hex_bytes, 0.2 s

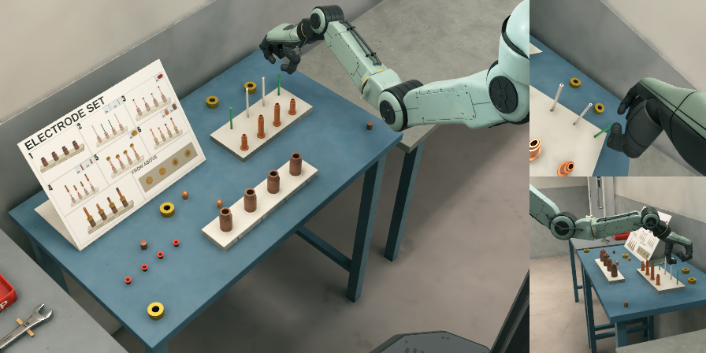R 42 1284 1598, -7 100 7, -72 -9 68, 10, tips 22 36 129, 24 77 130, 8 52 90, -13 49 79. Base. Camera 1402, 0 74 68, 100 0 0

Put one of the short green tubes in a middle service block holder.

80F7E0964800800800F0480682C7FB8017D87FF800800800800800800800800800
